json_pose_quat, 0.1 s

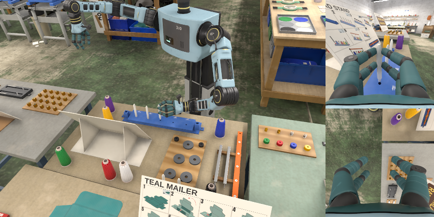R 435 -480 410, 0 0 -100, 86 51 0, 49, tips 19 -33 131, 19 33 131, -19 33 131, -19 -33 131. L 302 40 114, 77 -64 0, -64 -77 0, 6, tips 19 10 130, 19 -13 131, -19 -12 130, -19 10 130. Base. Camera 939 844 968, -49 -60 -64, -74 67 -7
{"right": {"position": [0.435, -0.480, 0.410], "rotation": [0.000, 0.495, 0.869, 0.000], "gripper": 0.049, "thumb": [0.019, -0.033, 0.131], "index": [0.019, 0.033, 0.131], "middle": [-0.019, 0.033, 0.131], "ring": [-0.019, -0.033, 0.131]}, "left": {"position": [0.302, 0.040, 0.114], "rotation": [0.240, 0.666, -0.241, 0.664], "gripper": 0.006, "thumb": [0.019, 0.010, 0.130], "index": [0.019, -0.013, 0.131], "middle": [-0.019, -0.012, 0.130], "ring": [-0.019, 0.010, 0.130]}, "base": [0.000, 0.000, 0.000]}

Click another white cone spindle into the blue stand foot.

{"left": {"position": [0.302, 0.039, 0.112], "gripper": 0.000, "thumb": [0.019, -0.014, 0.117], "index": [0.019, 0.023, 0.107], "middle": [-0.019, 0.022, 0.108], "ring": [-0.019, -0.021, 0.109]}}
